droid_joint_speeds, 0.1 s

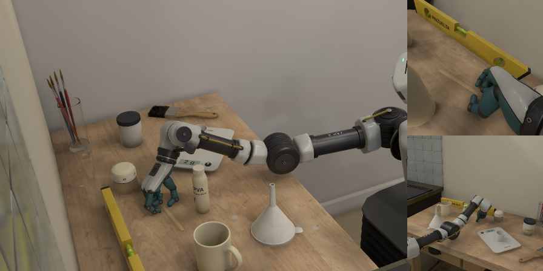R joints 95 14 39 33 -89 -15, 766 -286 -4, -7 28 -96, 96 27 1, 12, tips 17 28 106, 18 66 108, 6 44 74, -10 40 66, -22 39 59. Torso joints 134. Camera 1012 818 920, -28 -81 -52, -92 37 -8

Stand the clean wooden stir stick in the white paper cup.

[0.01, 0.00, -0.02, 0.00, 0.01, 0.00, 0.94, 0.000, 0.000, 0.000, 0.000, 0.000, 0.000, 0.000, 0.000, 0.000, 0.000, 0.000, 0.000, 0.000, 0.000, 0.000, 0.000]
